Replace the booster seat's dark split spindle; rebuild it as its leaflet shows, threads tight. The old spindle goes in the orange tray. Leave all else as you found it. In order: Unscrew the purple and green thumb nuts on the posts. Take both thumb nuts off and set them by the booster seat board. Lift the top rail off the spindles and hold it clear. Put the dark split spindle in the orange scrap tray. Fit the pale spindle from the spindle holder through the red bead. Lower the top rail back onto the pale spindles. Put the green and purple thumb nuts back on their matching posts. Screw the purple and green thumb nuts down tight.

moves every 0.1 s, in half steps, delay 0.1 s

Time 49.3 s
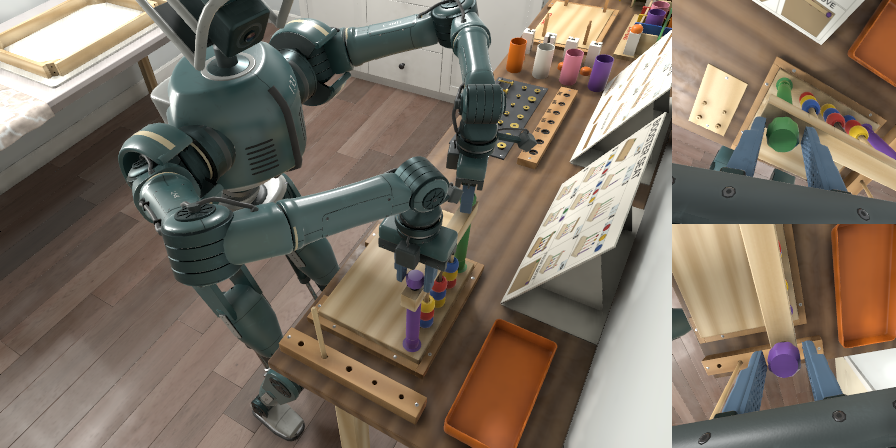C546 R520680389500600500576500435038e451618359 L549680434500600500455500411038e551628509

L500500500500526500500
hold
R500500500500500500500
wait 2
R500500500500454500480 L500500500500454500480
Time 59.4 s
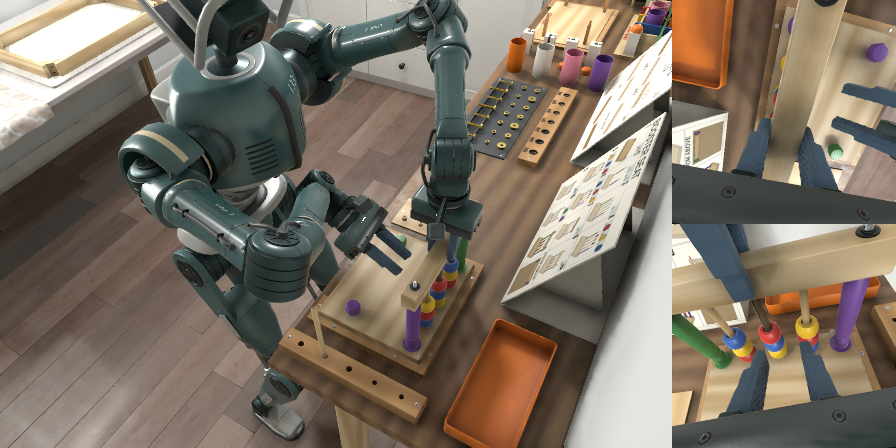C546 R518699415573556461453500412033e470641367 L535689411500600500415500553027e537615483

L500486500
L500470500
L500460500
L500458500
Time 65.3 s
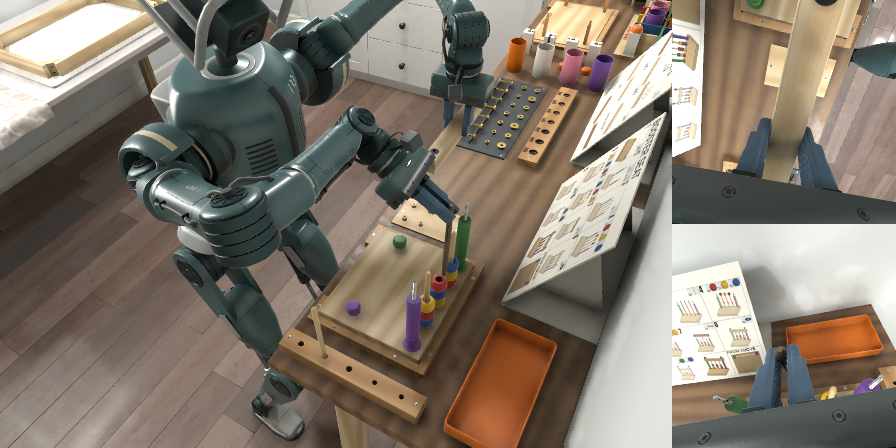C546 R539660407573557461452501412008e460619365 L550671478500600500416501554027e538614552

R530476433523516501500
R520496431540528504500
R512506431551536507500
R504514435556540507500
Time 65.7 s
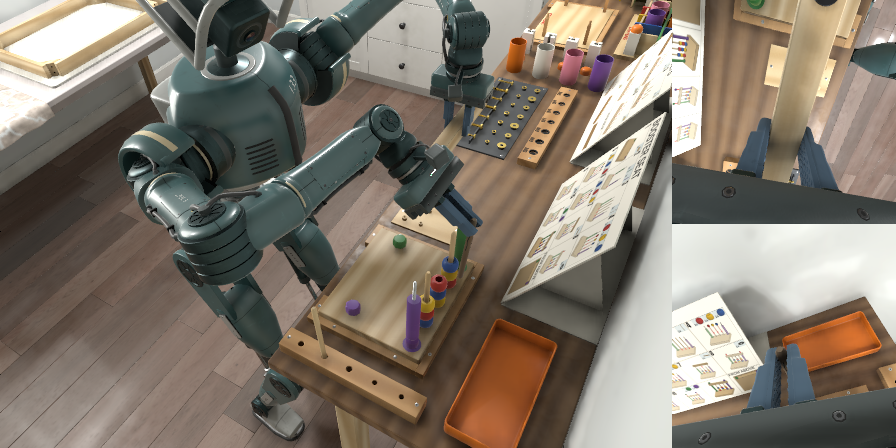C546 R544657393564568465437520425008e455623359 L550671478500600500416501554027e538614552

R501516438559542507500
R500516439561544506500
R503516439561544506500
R501516441559544507500
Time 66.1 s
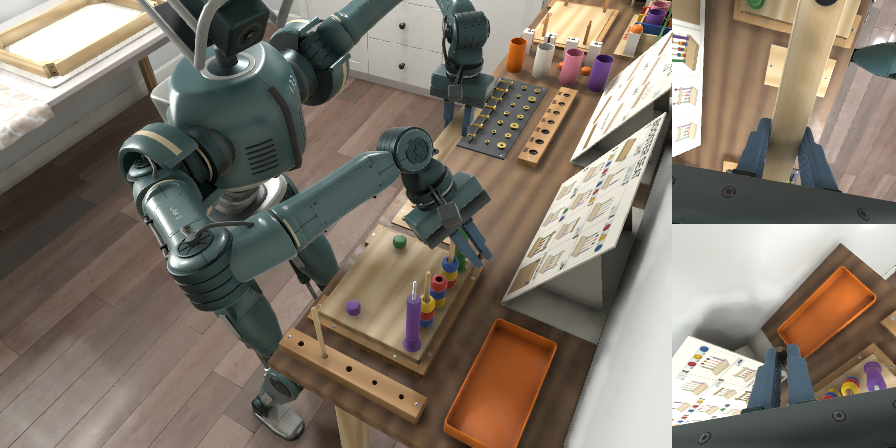C546 R544660380551584481418542462008e451629355 L550671478500600500416501554027e538614552

R503514442561542509500
R504516441559542507500
R504522441559544507500
R507532441559544507500
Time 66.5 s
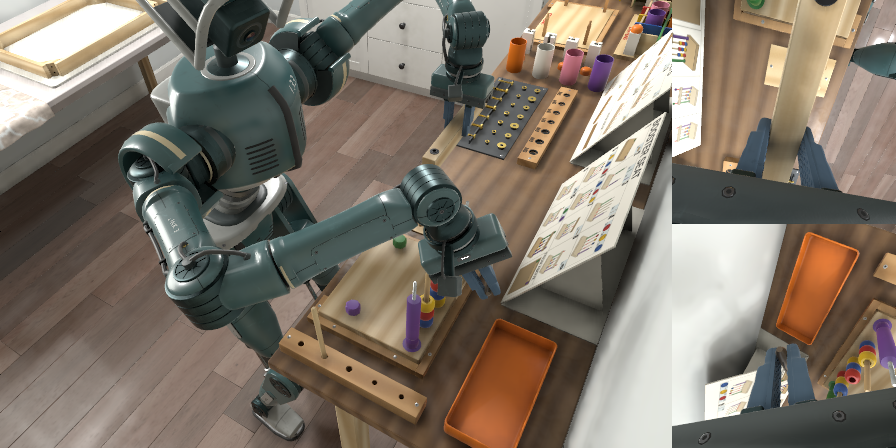C546 R545664368544590505410543509008e450636353 L550671478500600500416501554027e538614552

R508544442558542506500
R510560449549536505500
R511576459538528505500
R511592473524516502500
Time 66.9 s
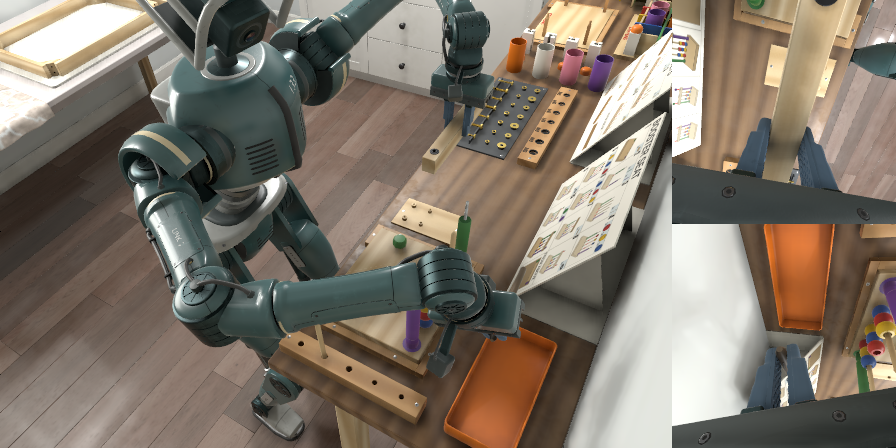C546 R548676357543586526416529545008e451645352 L550671478500600500416501554027e538614552

R510604482511508500500
R510608488
R510606493
R507588496
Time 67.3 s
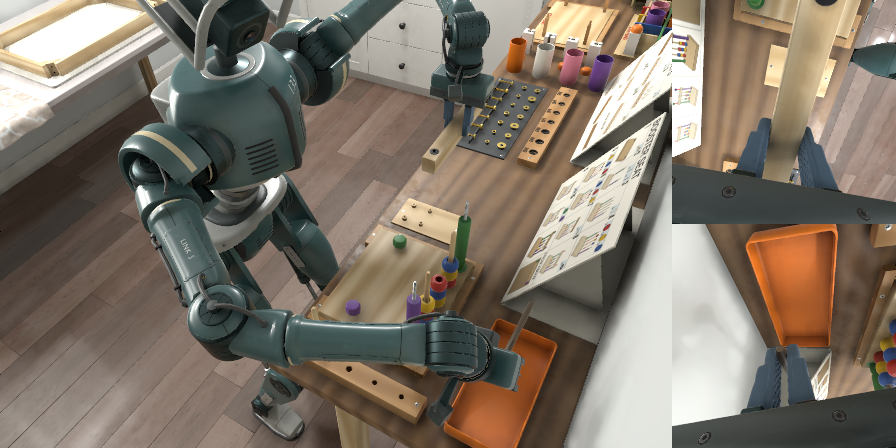C546 R550698354544585530417526550008e452656354 L550671478500600500416501553027e538614552

R504564496
R503534497
hold
hold
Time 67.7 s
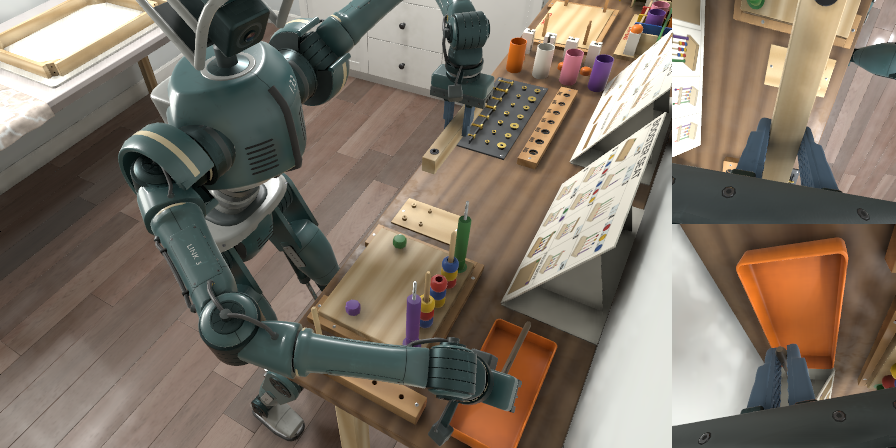C546 R551707354544585530417526550008e453660355 L550671478500600500416500554027e538614552

hold
hold
R499522501
R499548501
R499574501
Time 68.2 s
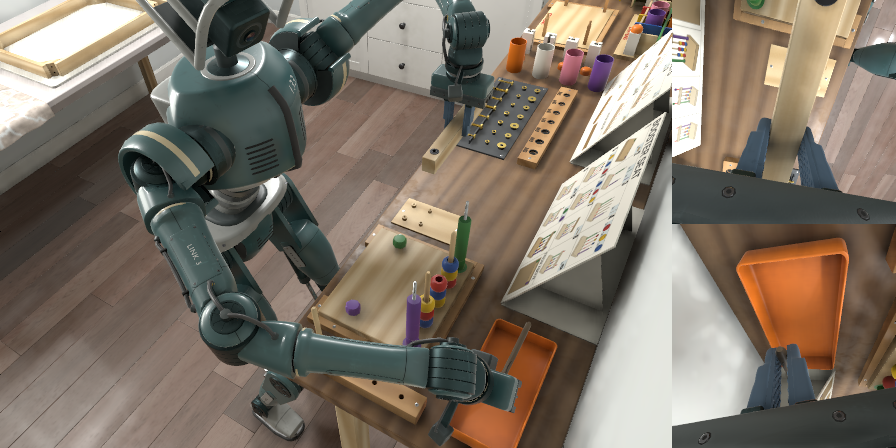C546 R551709354544585529417526550008e453662355 L550671478500600500416501554027e538614552

R499584499
R497576500
R499558501
R500544500
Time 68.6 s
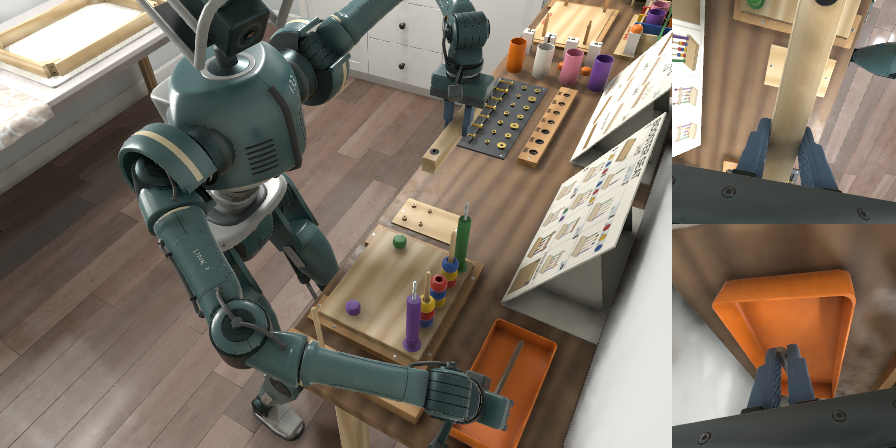C546 R551726354545584530417526550008e454669358 L550671478500600500416500554027e538614552

R500538500
R500522500
hold
hold
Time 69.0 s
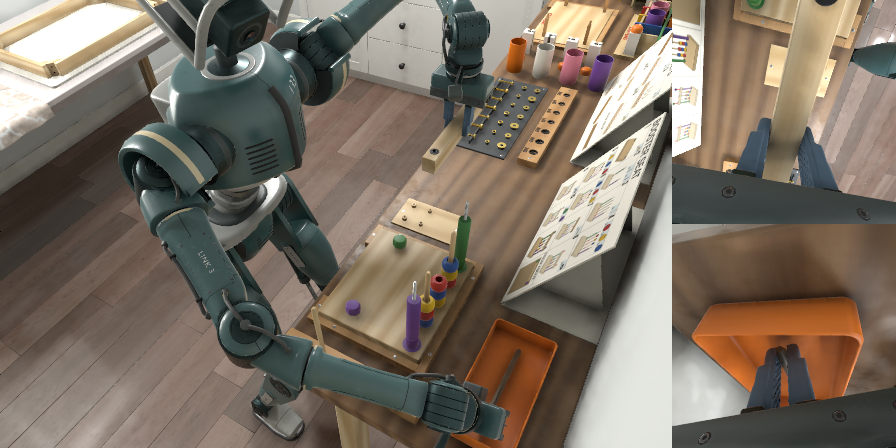C546 R551731354545584530418526550009e455671359 L550671478500600500416501554027e538614552

hold
R499504499497500503513
hold
R500500500499500501500
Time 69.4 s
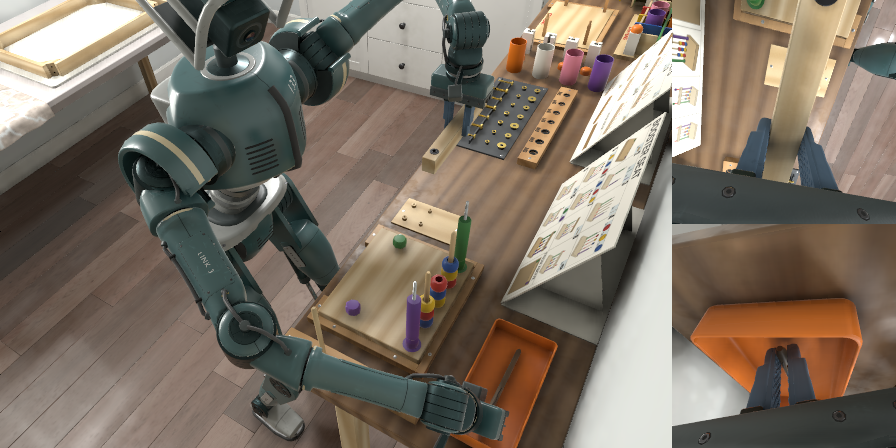C546 R551732354545584530417526550017e455671359 L550671478500600500416501554027e538614552

hold
R500488500500500500503
R497470497
R493444496500500500504
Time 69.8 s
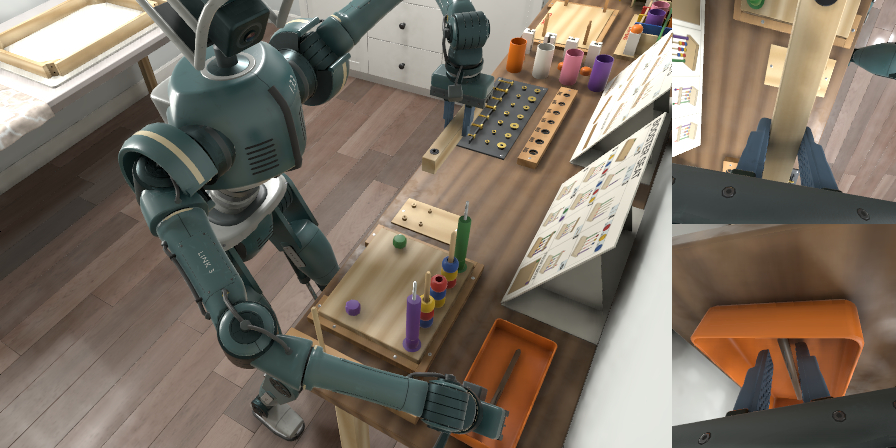C546 R551730354544585530417526550025e454670358 L550671478500600500416500553027e538614552

R486422494
R477408499498502504500
R464408509496502510500e463444469
R451412519493502515500e461438471
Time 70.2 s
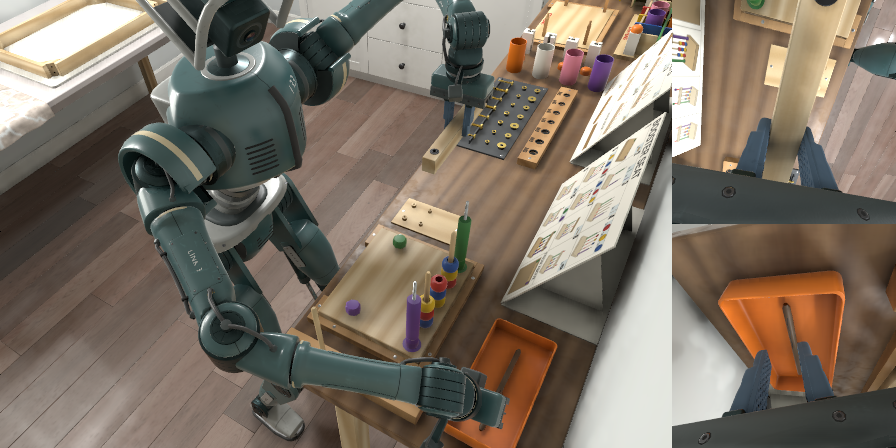C546 R547714353543586528417525550029e448661352 L550671478500600500416500554027e538614552

R444416523491502517500 Le497494500
R440418527490502518500
R438420528491502520500
R433426531491502520500
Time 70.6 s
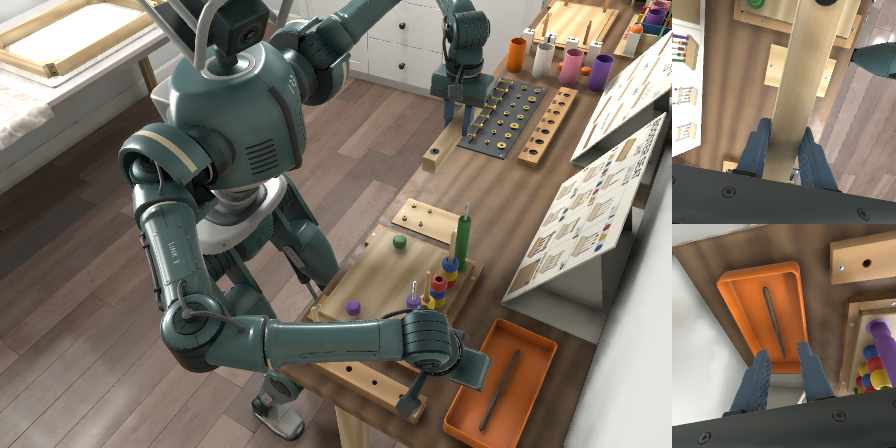C546 R535696358533592520416519550029e440649348 L550671478500600500415500553027e537613552

R427434534491502520500
R420446538490502518500
R414458540490502518500
R408470543492502518503
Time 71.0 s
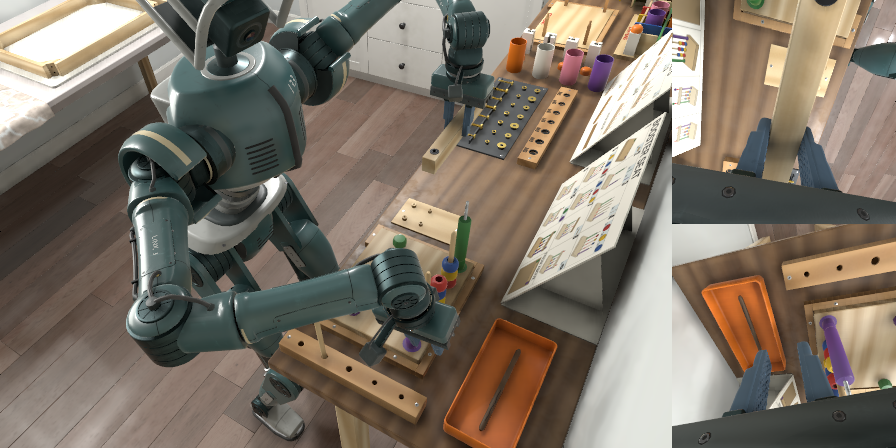C546 R519683365521597512415512551029e432642346 L550671478500600500416500554027e537613552

R404482544494502517500
R403492546493502515500
R404498547493502515500
R404500547494502514500
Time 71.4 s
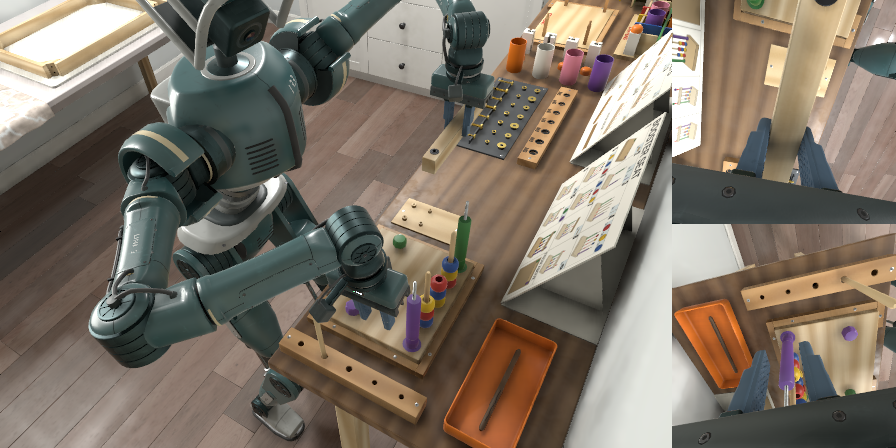C546 R499680374511599505415507552032e422640344 L550671478500600500416500554027e537613552

R406500546494502514500
R416498539495502513500e465490501
R434498532497500511500
R457500522498500507500
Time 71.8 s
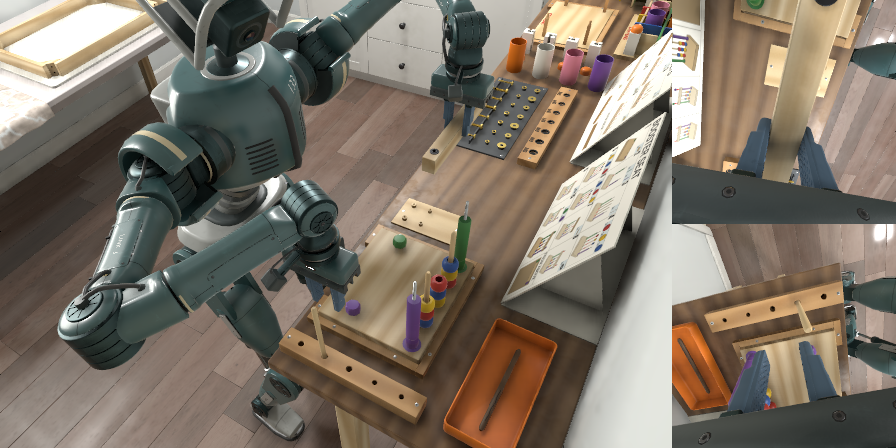C546 R480680382503600500415502553032e414639344 L550671478500600500416500554027e537613552

hold
R496500501500500503500
R500500500
hold
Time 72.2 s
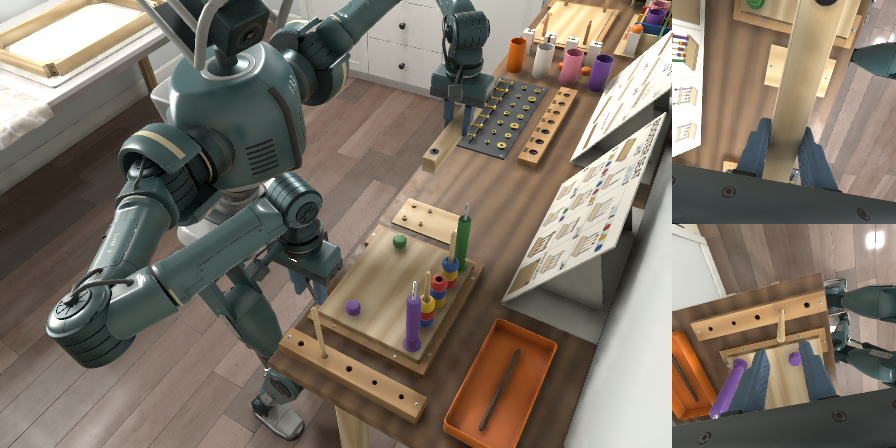C546 R477680384500600499415500553032e414639344 L550671478500600500416501553027e537613552

R500510500501500499497
R500526494503500497500
R499542493502500496494
R500550494502500496500
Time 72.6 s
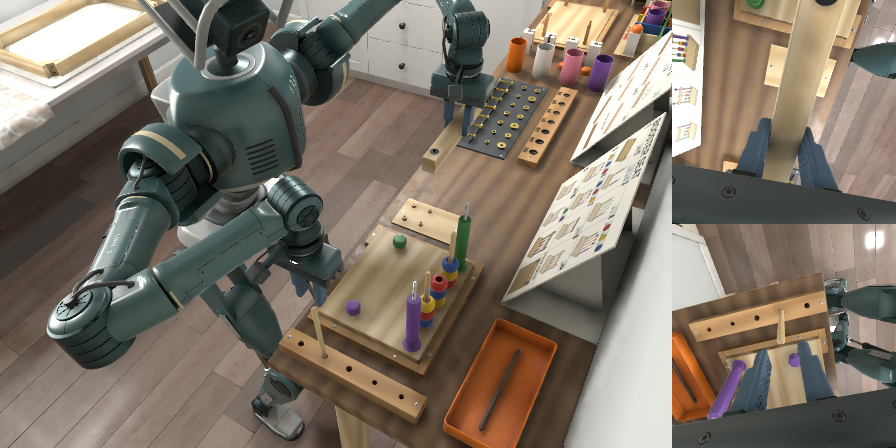C546 R477684384501600501415501553025e412641344 L550671478500600500416501554027e537613552

R500550497500500497497
R500546497
R500534500
hold
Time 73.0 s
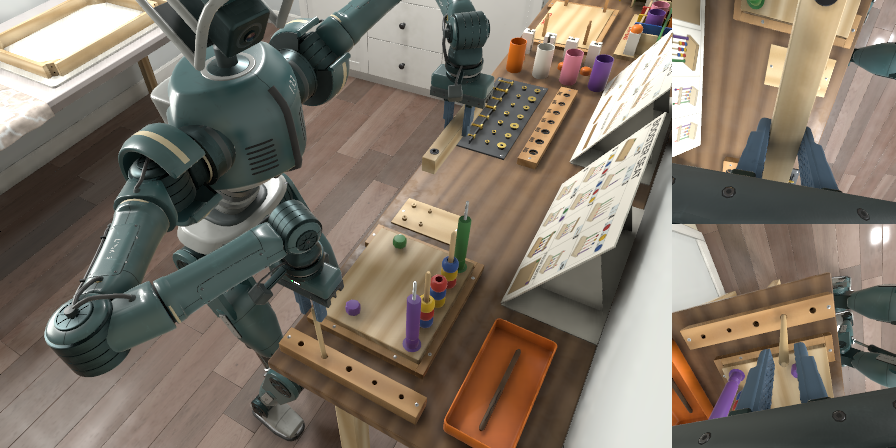C546 R477694383503600501415502553022e411645344 L550671478500600500416501554027e537613552

hold
hold
R500500500500500500478
hold
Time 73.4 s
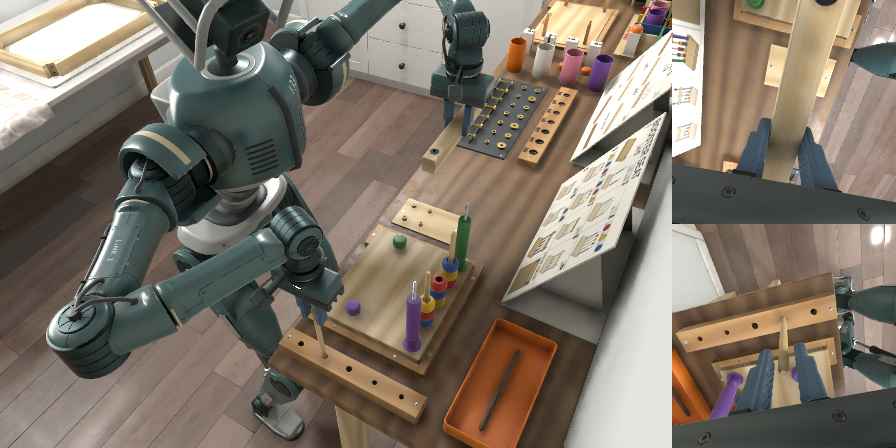C546 R477695383503600501415502553020e411645344 L550671478500600500416500554027e537613552

hold
hold
hold
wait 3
R500484500
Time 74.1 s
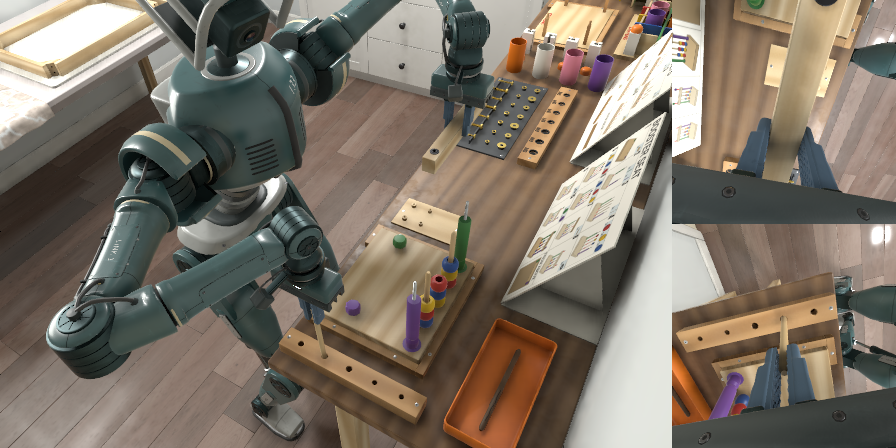C546 R477695383503600501415502553008e411645344 L550671478500600500416500554027e537613552

R500468500
R500458500
R500454500
R504442504e514470503
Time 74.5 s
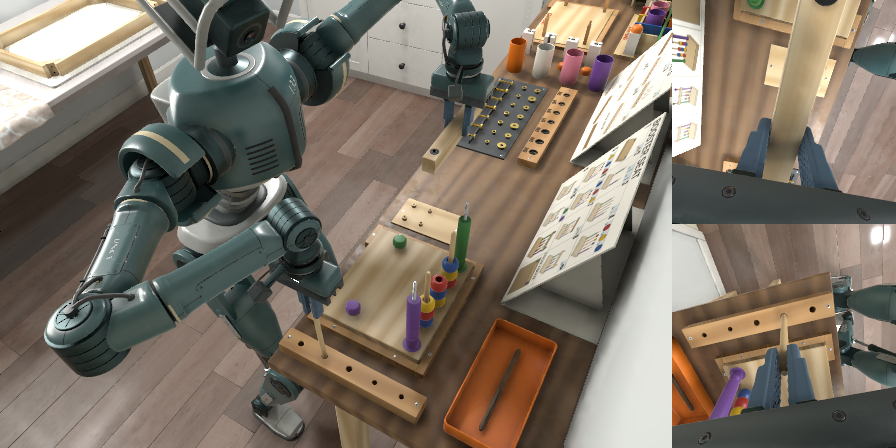C546 R477688383503600501415502553008e411643344 L550671478500600500416500554027e537613552

R510430513500500503500
R526424528498500504500
R543428539498500504500
R564446550
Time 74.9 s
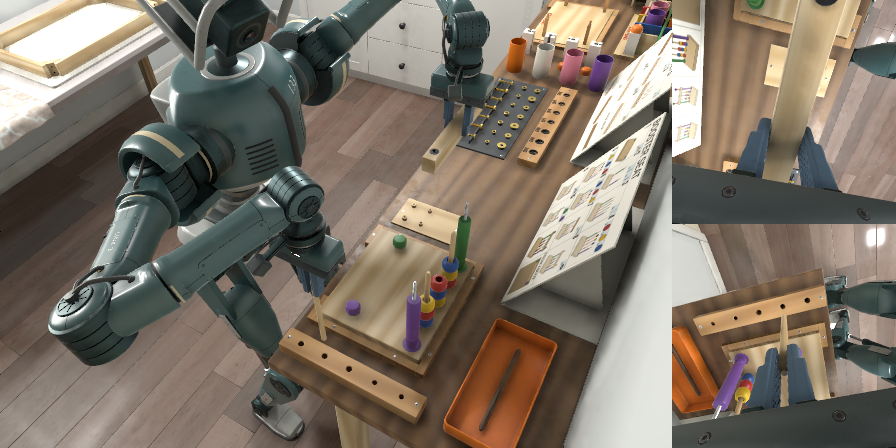C546 R480674387501600500415501553008e422634345 L550671478500600500416501554027e537613552

R576468557
R582484563500500500500
R583490564e599472541
R586490564
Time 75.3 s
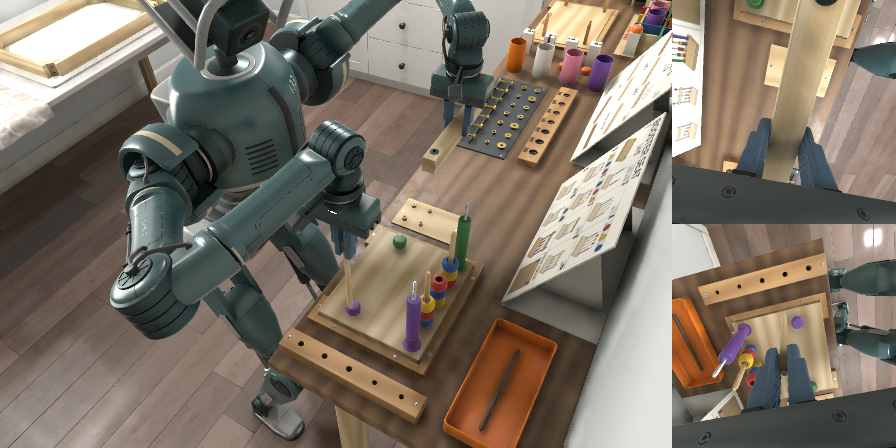C546 R496667399500600500415500553008e443629352 L550671478500600500416500554027e537613552

R586490561
R589492556
R594496546
R597502524
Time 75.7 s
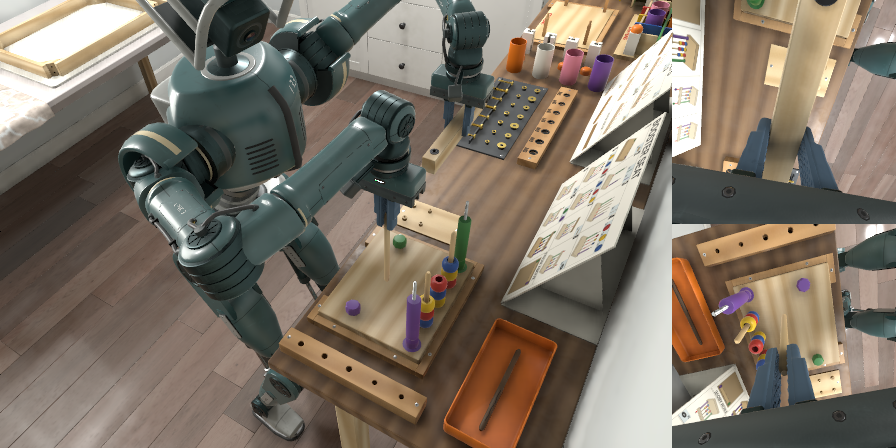C546 R514665412499600500415500553008e462626363 L550671478500600500416501554027e537613552

R596506502
R579508491
R557508487
R530506488
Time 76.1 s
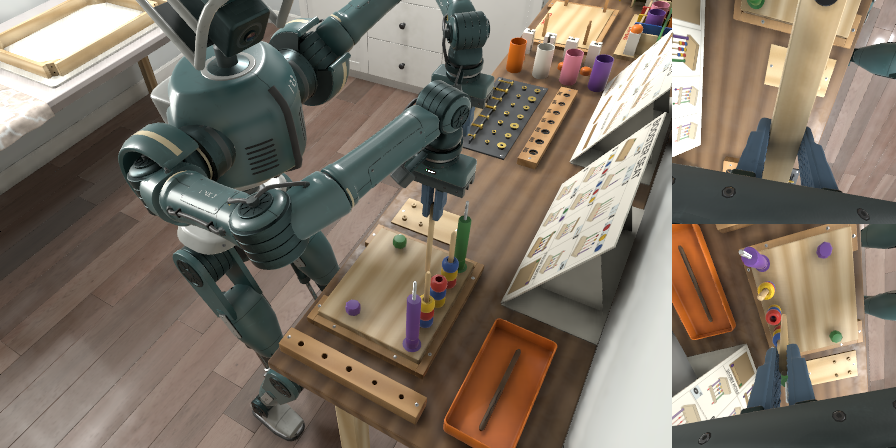C546 R532666414499600500415499553008e471627372 L550671478500600500416500554027e537613552

hold
hold
R500500500
hold
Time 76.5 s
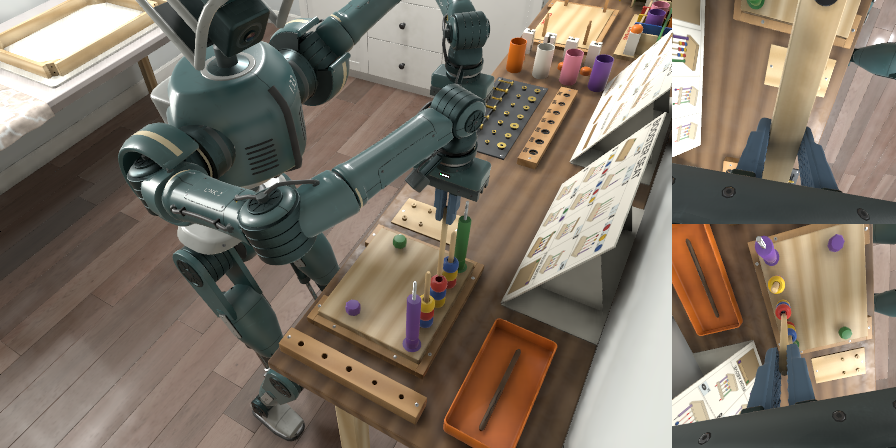C546 R534667412500600500415500553008e472627372 L550671478500600500416501554027e537613552

R500506497
R499514496
R499520496
R499522499
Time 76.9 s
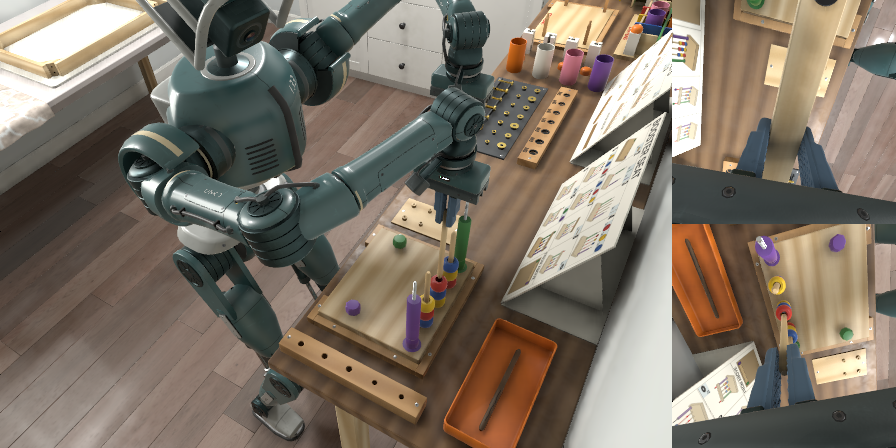C546 R534669412500600500415500553008e472628372 L550671478500600500416500554027e537613552

R499526499499500501500
R500530500
R500536500
R500544500
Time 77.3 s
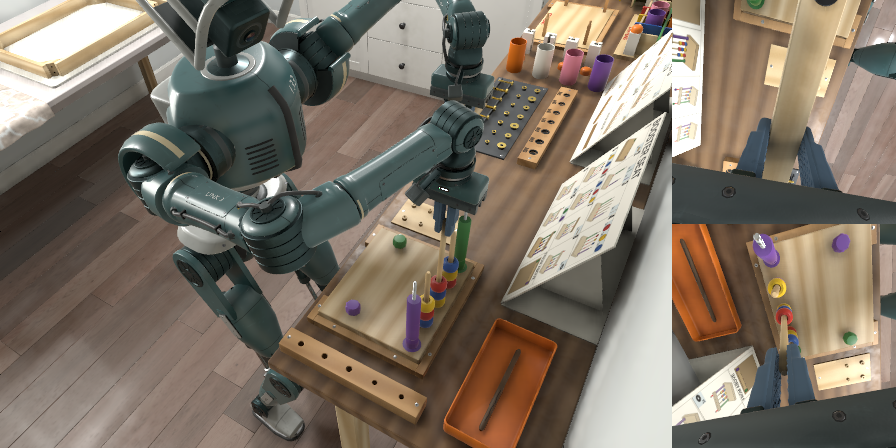C546 R534675412500600500415500553008e472631371 L550671478500600500416500554027e537613552

R499548499
R500548500
R500544500
R500536500
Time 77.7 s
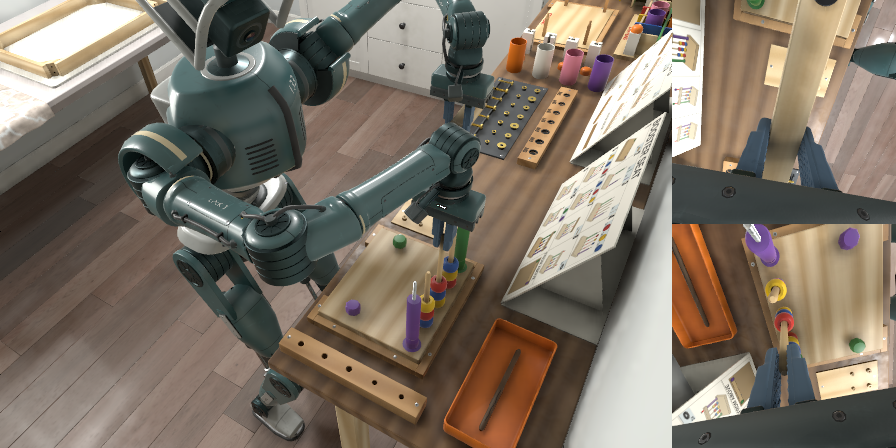C546 R534685412500600500415500553008e472636370 L550671478500600500416500554027e537613552

R497530500
R500528500
R500528500
R499526501
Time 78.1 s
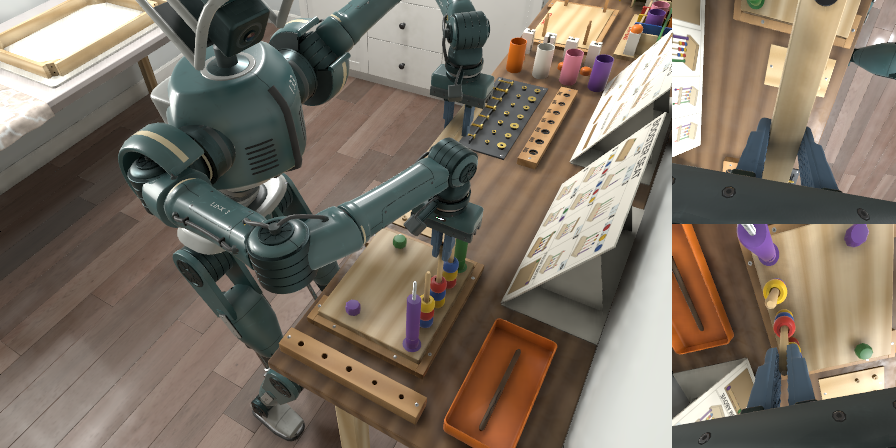C546 R534691412500600500415500553008e472639369 L550671478500600500416501554027e537613552

R499526501
R500524500
R500516500
hold
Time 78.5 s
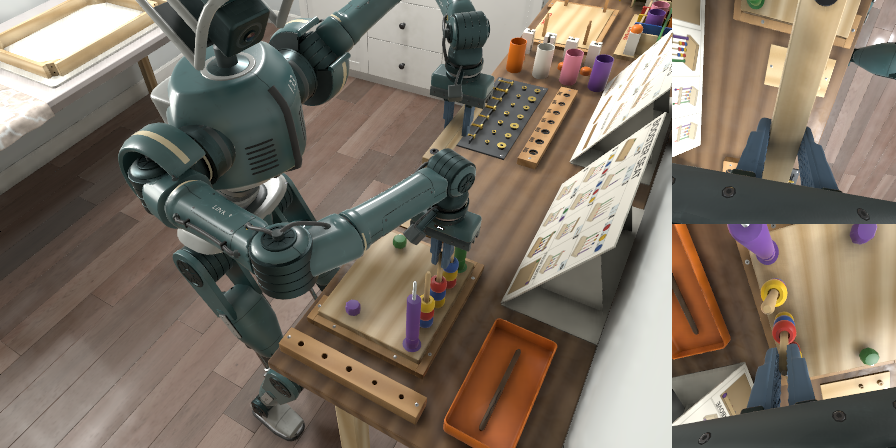C546 R534695412500600500415500553008e472641369 L550671478500600500416501554027e537613552

hold
R499508499500500500520
hold
hold
hold
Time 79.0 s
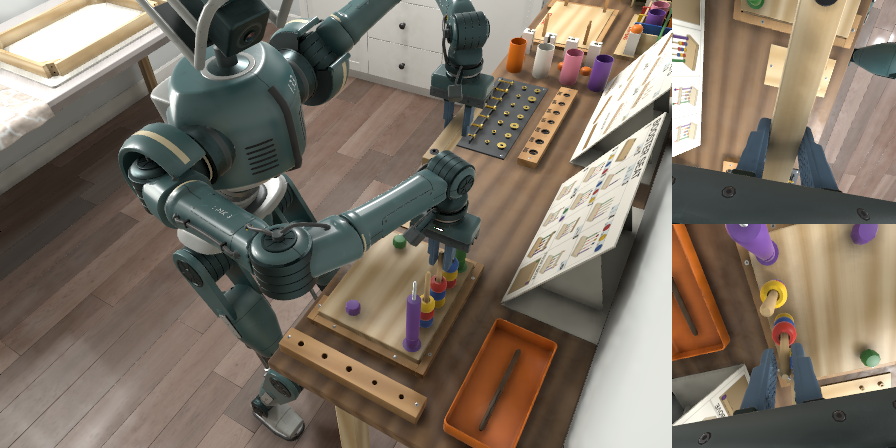C546 R534696412500600500415500553025e472642369 L550671478500600500416500554027e537613552

R501494501
R501478501
R500458500 L500500497
R496438498 L494500476
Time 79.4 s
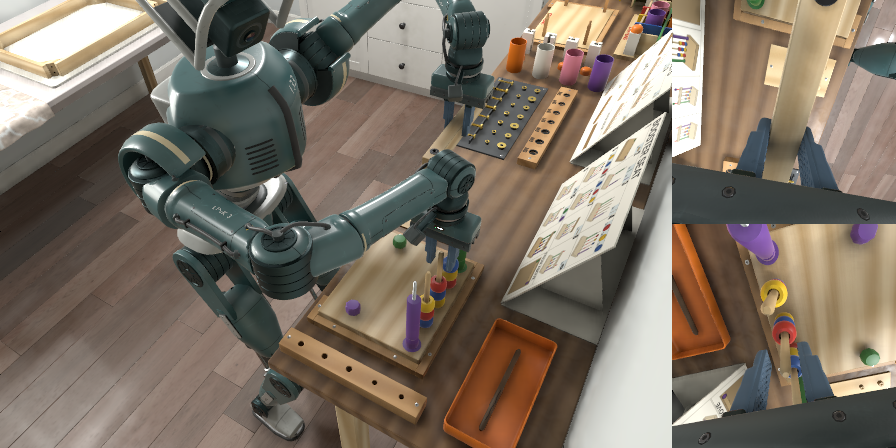C546 R534693412500600500415500553028e472639369 L550671478500600500416500554027e537613552

R487426498500500500508e490456498 L487498449
R459434498 L483498422
R428452494501500501512 L480500406
R410470487 L476500399
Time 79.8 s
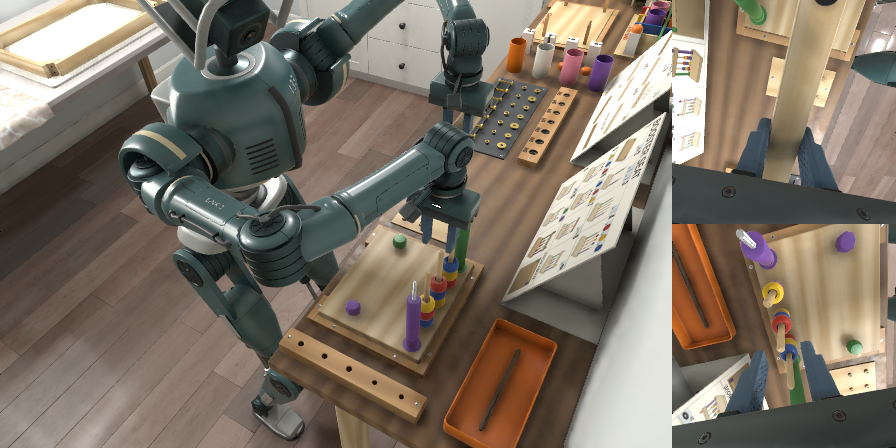C546 R528680412500600499415500553041e467632365 L548671466500600500416500554027e540608537

R404480478500500500503 L476500399e504474400
R406492465 L477500400
R408502453501500501500 L477498398
R414510441 L477500398
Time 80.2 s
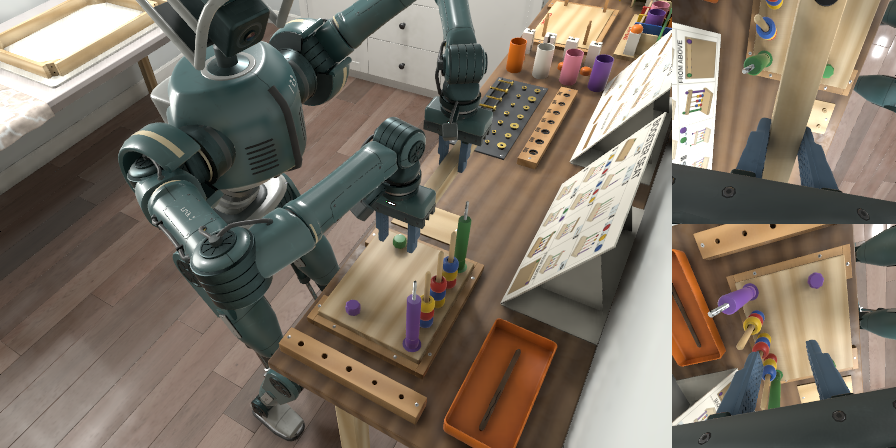C546 R509677406501600499415501553045e451632354 L542671445500600500416500554027e541604516

R418514437 L477500398
R421516434 L476500399
R422516433 L475500402
R422516433 L479504412
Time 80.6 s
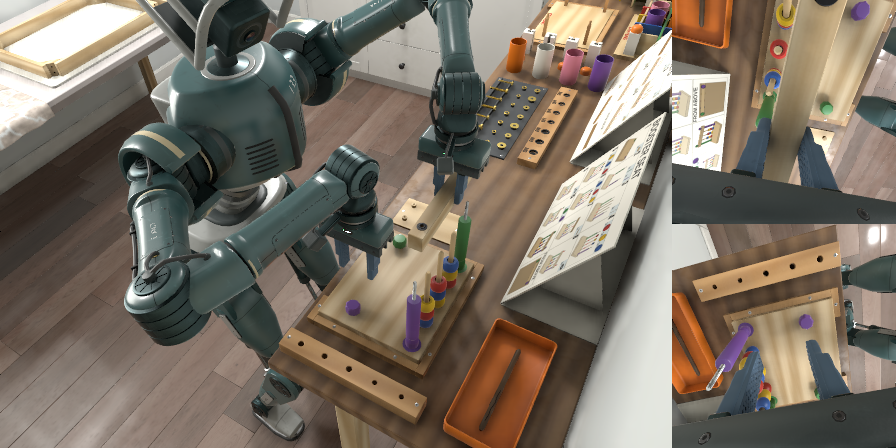C546 R492679392500600500415500553045e430636346 L537671424500600500416500554027e537606495

R427516437e398518486 L485510429
R440512449e414512494 L491520459
R457508464e438510499 L498528486
R476504481e467504501 L501526499
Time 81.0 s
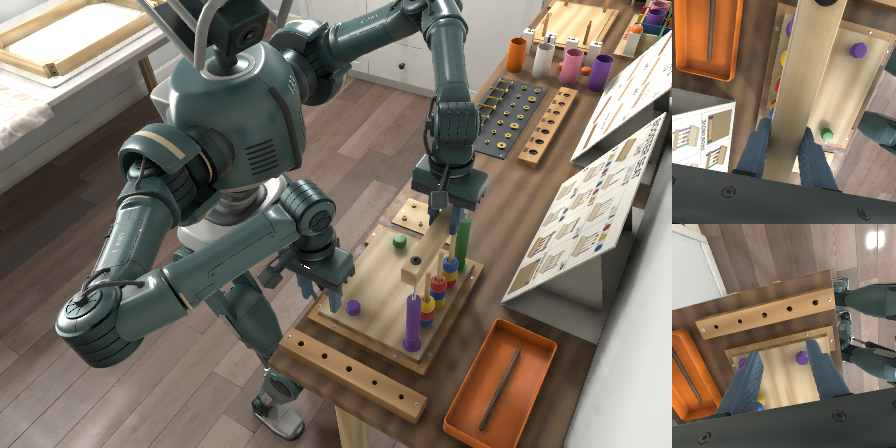C546 R479682380500600500415500553045e412640344 L534675411500600500416500554027e535609485

L501524501
L501524501
L501526501
L500526500
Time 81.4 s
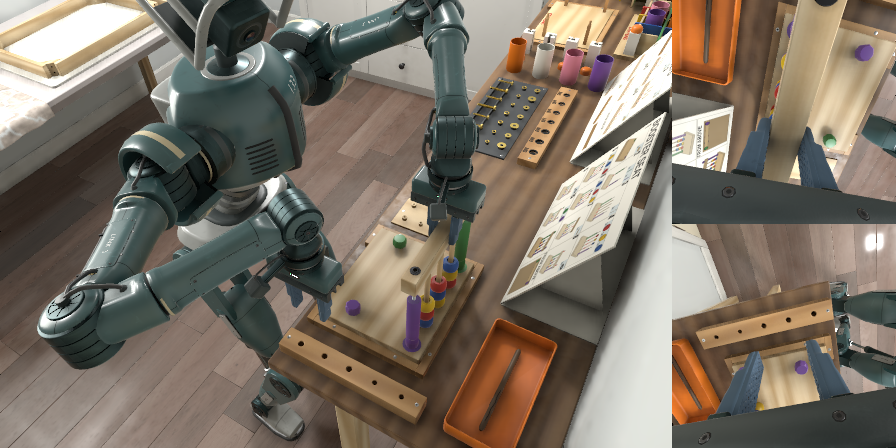C546 R477683379500600500415500553045e411640344 L535680411500600500416500553027e536611485

R500500500 L500528500
L500518500
L500506500
hold
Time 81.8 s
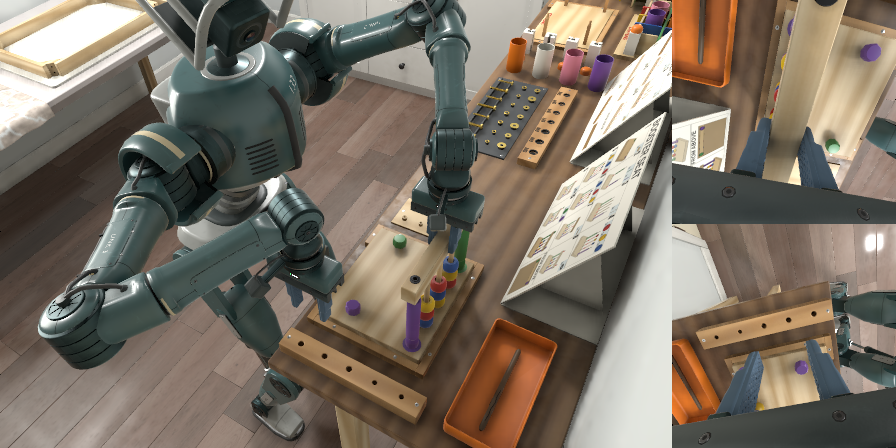C546 R477683379500600500415500553045e411640344 L535685411500600500415500553027e537613484

hold
L500504500
L500508500
L500512500
L500512500
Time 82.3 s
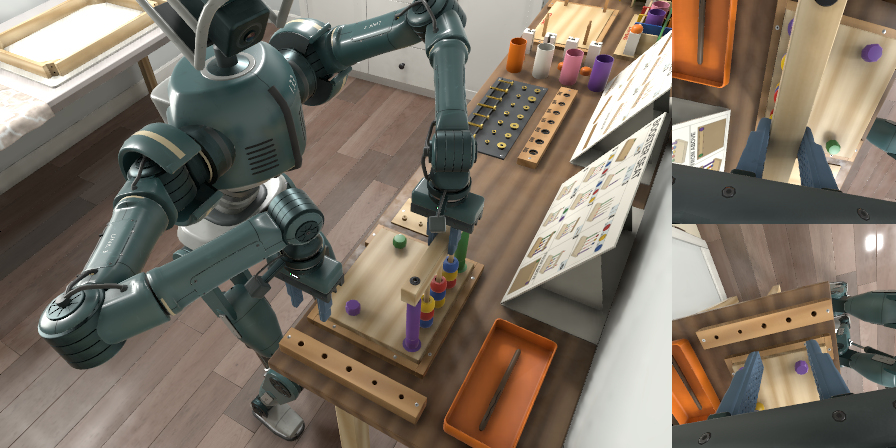C546 R477683379500600500415500553045e411640344 L535686411500600500416500553027e537613484

L499518501
L499520501
L500514500
hold
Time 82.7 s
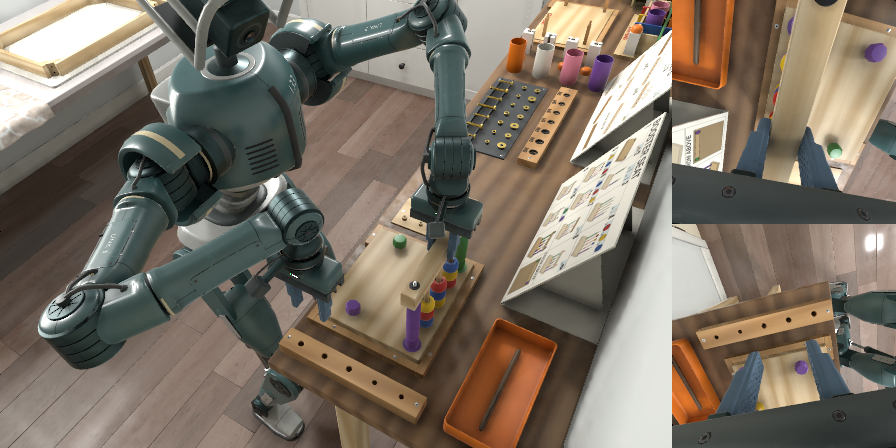C546 R477683379500600500415500553045e411640344 L534689411500600500415500553027e537615483

hold
hold
R510506516500482500500 L500504500500500500517
R520512536500460500500 L500500500
R534520562500442500500 L501480501
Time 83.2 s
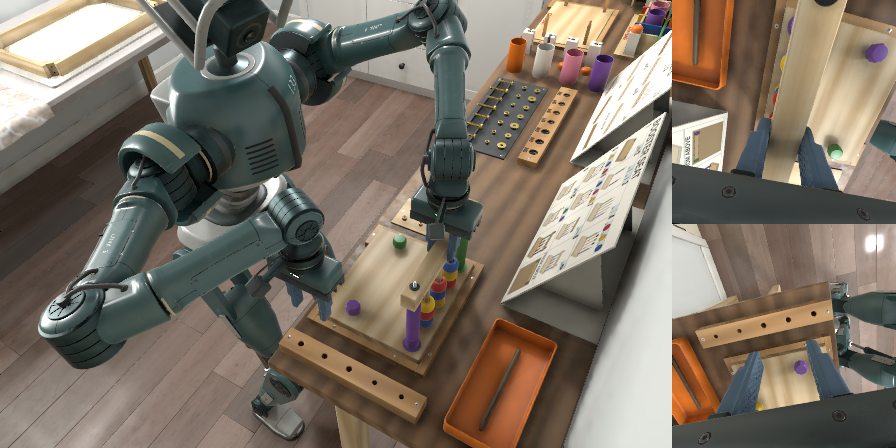C546 R478683381500600500411500546045e414640344 L534690411500600500415500553036e537615483

R541526577501430499500 L500456506
R545532585501424499500 L491442525
R545538585501422499500e597506518 L480442552500502500500
R541552577500422500500 L470464578500514500500
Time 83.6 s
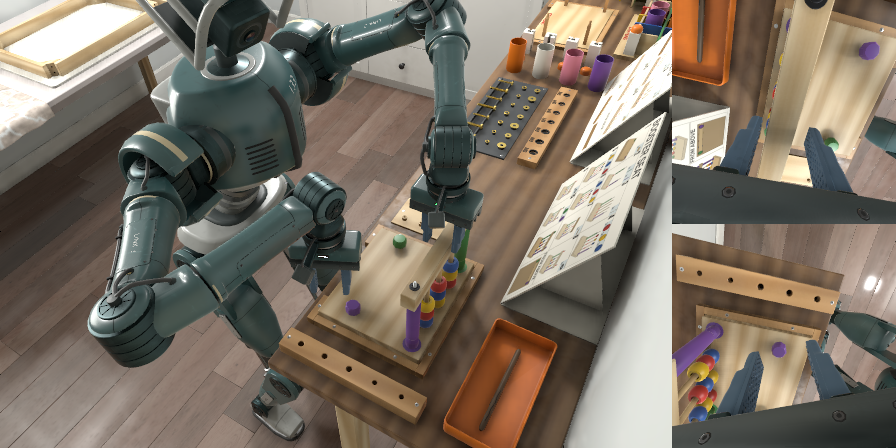C546 R486689397500600500400500497045e434641346 L533681415500600500416500554044e537609490

R534566564500426500504 L462488597501530501500
R520584542501436499500 L461506604501546501500
R509590519501450499500 L462516602501556501500
R503578506501472499500 L462534597501560501500e517508575
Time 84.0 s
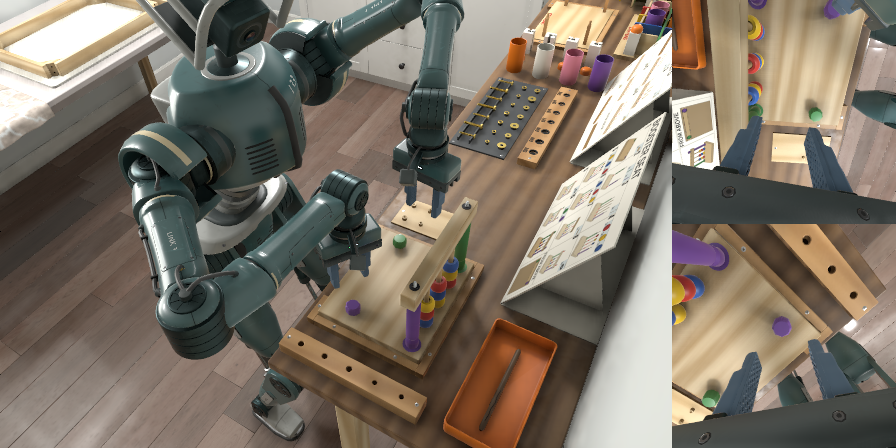C546 R492704408499600500414499449049e445649350 L526679434500600499431501572044e541606508

R500558500 L465556585501562501503e517518558
R499530499 L476580562501562501500
R499510499 L485598536501560501500
L494606517501552501500
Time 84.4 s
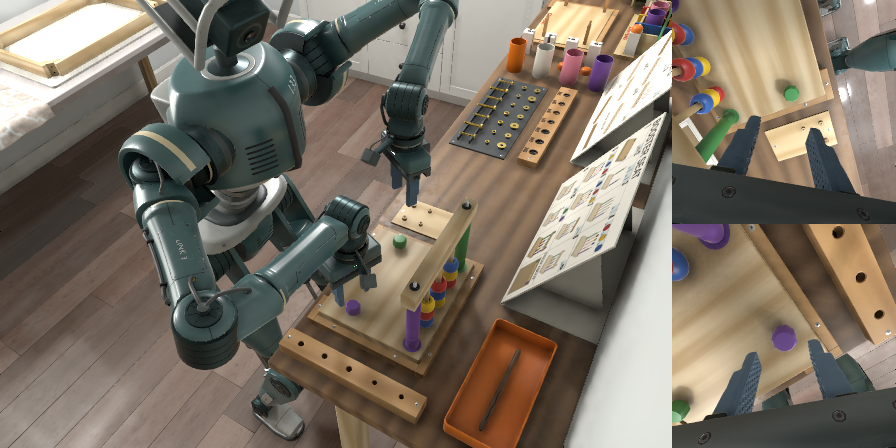C546 R493714409500600500418500442049e445653350 L520692450500600500469500595047e545612515

L497606506500540500503
L499588501500522500500
L499564501
L500532500
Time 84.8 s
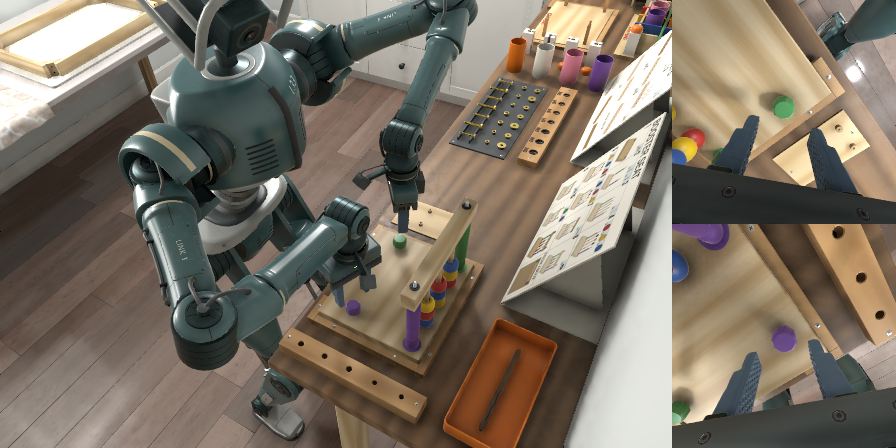C546 R493714408500600500418500442049e445653350 L519712451500600500492500600050e549622509

L500510500
hold
L500500500
R500502500500500500497 L500502500500500500497
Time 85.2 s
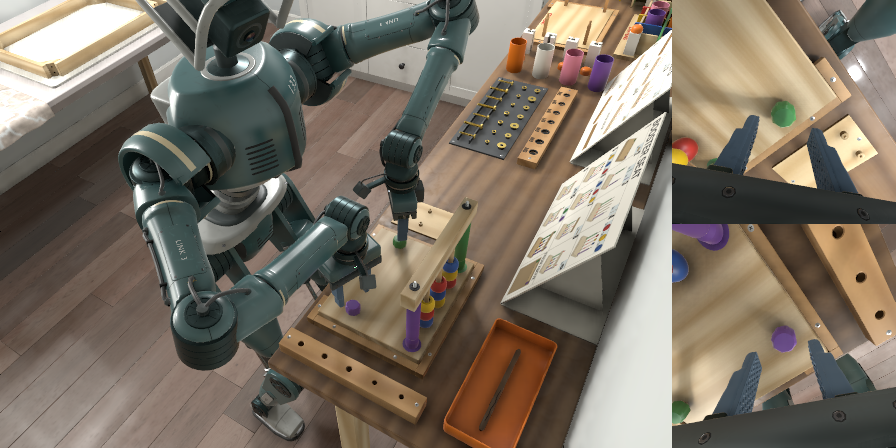C546 R493714408500600500418500442049e445653350 L519714451500600500492500600050e549623509

R500514500 L500514500
R499528501500500500496 L500528500500500500494
R499540501 L500542500e505518485
R500544500500498500496 L500546500500500500497e503520480
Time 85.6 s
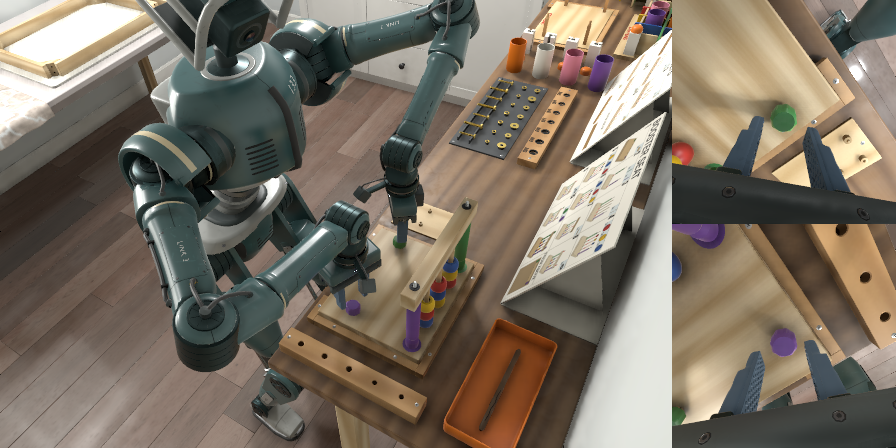C546 R492720409500600500418500442038e445656350 L519721451500600500492500600038e550625507

R500542500 L497542500
R500534500 L499534499
R499520501 L500520500
hold
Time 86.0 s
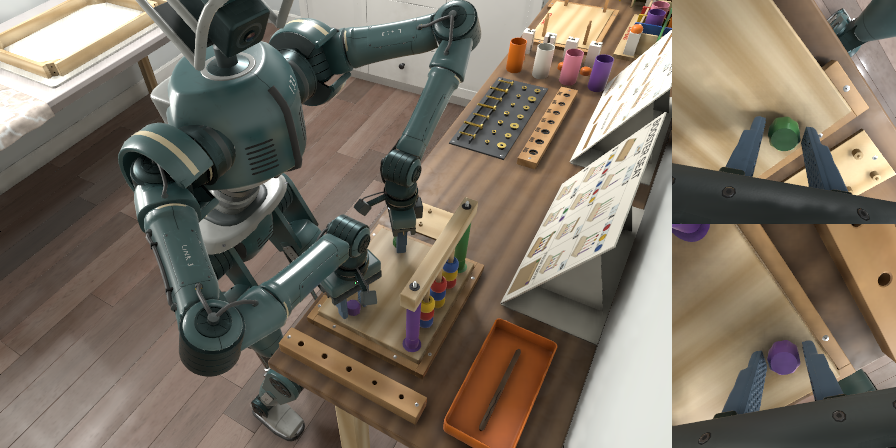C546 R493726409500600500419500442038e445659351 L519727451500600500492500600038e550629504

hold
R500500500500500500480 L500500500500500500480
hold
hold
